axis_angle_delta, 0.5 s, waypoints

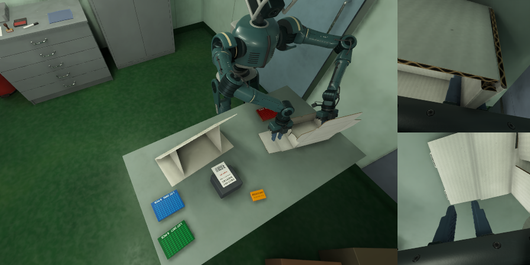R 518 -98 94, 19 2 -98, 14 99 5, 26. L 560 257 29, 51 -8 -86, 15 99 0, 9. Base. Camera 852 -729 988, -50 24 -83, 41 91 1

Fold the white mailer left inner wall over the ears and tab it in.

right position: -0.5 -3.9 -4.3; rotation: -0.91 0.42 -0.02 0.3
left position: 0.6 3.8 -0.2; rotation: -0.68 0.02 0.73 0.1; gripper: 0.6
base: 0.0 0.0 0.0
